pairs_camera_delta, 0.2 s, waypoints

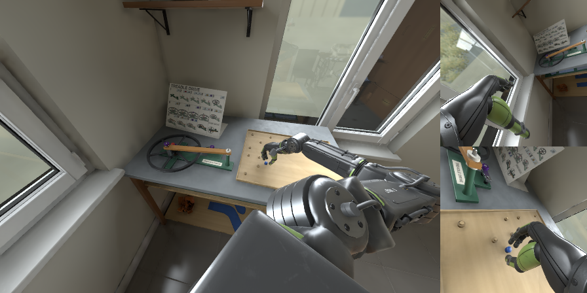R 250 72 766, 2 74 67, -43 -60 68, 24, tips 15 27 124, 24 66 125, 6 66 125, -10 40 66, -21 39 59. L -319 195 -40, -10 56 82, 35 79 -49, 96, tips 15 12 123, 21 -106 124, 4 -106 125, -13 -107 122, -28 -104 102. Base. Head -48 42. Camera 617, 0 -74 -67

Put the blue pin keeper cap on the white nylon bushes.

R: position x=-2 y=+0 z=+1 grip=+1 thumb thumb_x=+0 thumb_y=+0 thumb_z=+0 index index_x=-1 index_y=-1 index_z=+0 middle middle_x=+0 middle_y=-1 middle_z=+0 ring ring_x=+0 ring_y=+0 ring_z=-1 little little_x=+0 little_y=+0 little_z=+0 | base forward=+0 left=+0 turn_left=+0.0
